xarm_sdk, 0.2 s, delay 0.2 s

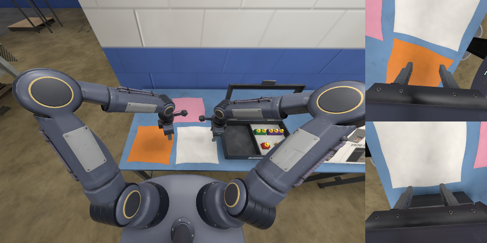R 399 -179 117, 0 1 -100, 100 -3 0, 60. L 387 75 156, 0 1 -100, -98 -20 0, 60. Base. Head 0 54. Camera 46 0 743, 58 0 -81, 0 -100 0
right.set_servo_cartesian([398.6, -179.5, 117.0, -180.0, -0.5, 88.5])
right.set_gripper_position(464)
left.set_servo_cartesian([387.1, 74.6, 155.6, 179.9, 0.4, -78.4])
left.set_gripper_position(461)
base.move(0.0, 0.0, 0.0)
head.move(0.0, 54.4)

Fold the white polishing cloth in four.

right.set_servo_cartesian([398.4, -190.6, 83.8, -179.9, -0.1, 89.5])
left.set_servo_cartesian([397.2, 36.5, 116.6, 180.2, 0.2, -89.1])
base.move(0.0, 0.2, 0.0)
head.move(-0.1, 54.3)
